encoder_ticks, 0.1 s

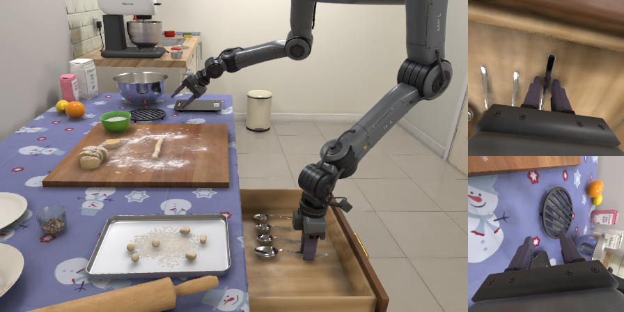R joints -18 19 36 82 -27 -23 114, 384 -617 201, 68 -26 -69, 64 -25 72, 51. L joints -28 -8 5 84 7 -55 -30, 188 233 13, 1 0 -100, 26 96 0, 24. Torso joints 563. Base. Camera 607 920 629, -27 -87 -41, -96 29 2
1840,2262,2456,2980,1740,1785,3342,51,1732,1957,2107,2998,2133,1427,1708,24,563,0,0,2048

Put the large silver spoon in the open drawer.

1840,2262,2456,2980,1740,1785,3342,51,1723,1957,2104,3019,2137,1416,1707,24,563,0,0,2048
